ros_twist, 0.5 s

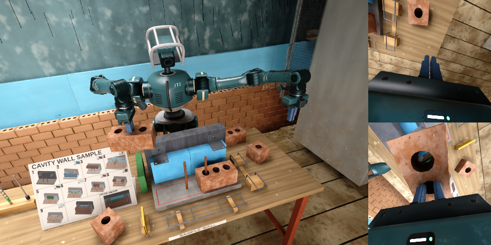R 542 -134 1092, 0 1 -100, 100 1 0, 18. L 421 621 1044, -1 0 -100, -36 93 0, 5. Base. Camera 1268 138 1555, -86 -4 -51, -1 100 -7

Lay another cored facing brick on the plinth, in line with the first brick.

right_twist: {linear: {x: 0.025, y: 0.027, z: -0.001}, angular: {x: 0.00, y: 0.00, z: -0.03}}
right_gripper: {position: 0.032}
left_twist: {linear: {x: 0.000, y: 0.000, z: 0.000}, angular: {x: 0.00, y: 0.00, z: 0.00}}
left_gripper: {position: 0.007}
cmd_vel: {linear: {x: 0.000, y: 0.000}, angular: {z: 0.000}}
